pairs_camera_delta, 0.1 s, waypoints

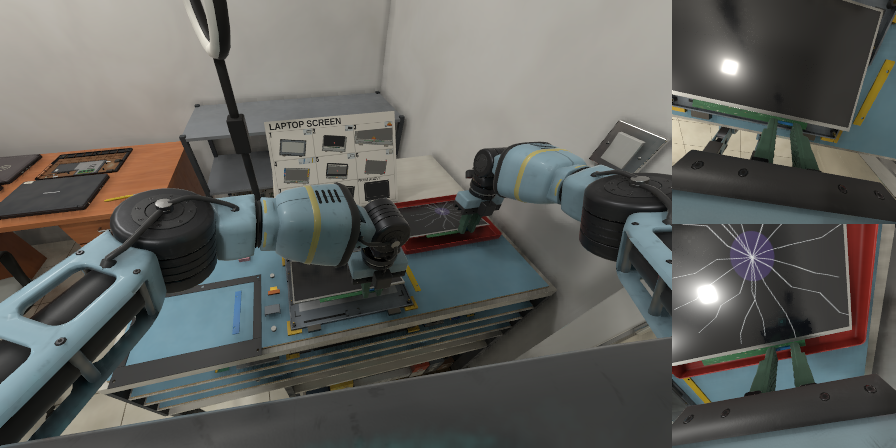R 383 12 742, 0 77 64, 98 -13 16, 20. L 82 152 578, 0 72 69, 98 -14 15, 20. Base. Head -8 45. Camera 588, 0 -71 -71

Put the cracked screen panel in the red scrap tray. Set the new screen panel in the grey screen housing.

R: position x=+0 y=+20 z=+18 rotation rx=-0.7 ry=+0.1 rz=-0.8 grip=-20 | L: position x=+1 y=+32 z=+24 rotation rx=+1.2 ry=-0.3 rz=+0.3 grip=-20 | base forward=+0 left=+0 turn_left=+0.0 | head pan=-0.1 tilt=+0.1
